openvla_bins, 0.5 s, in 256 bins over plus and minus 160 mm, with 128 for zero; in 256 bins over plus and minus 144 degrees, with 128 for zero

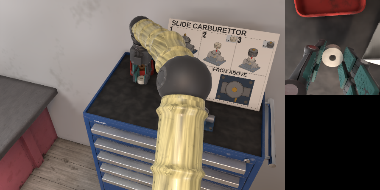R -4 -79 1134, 1 74 67, 94 22 -25, 35. Base. Camera 762, -1 -74 -68

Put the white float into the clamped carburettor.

159 142 59 128 128 128 71 128 128 128
